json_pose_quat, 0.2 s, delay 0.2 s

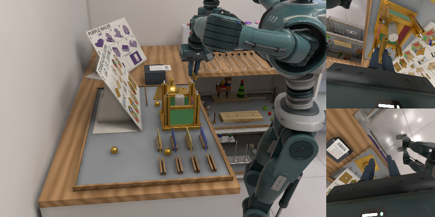R 382 -326 285, 0 0 -100, -100 1 0, 32. L 386 92 232, 14 -30 -94, 91 42 0, 11. Base. Camera 206 1215 665, 23 -86 -46, -97 -25 -1
{"right": {"position": [0.382, -0.326, 0.285], "rotation": [0.001, -0.705, 0.709, 0.001], "gripper": 0.032}, "left": {"position": [0.386, 0.092, 0.232], "rotation": [0.143, 0.531, 0.830, -0.092], "gripper": 0.011}, "base": [0.000, 0.000, 0.000]}

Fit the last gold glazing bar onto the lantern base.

{"left": {"position": [0.378, 0.078, 0.185], "rotation": [0.143, 0.564, 0.808, -0.098], "gripper": 0.000}}
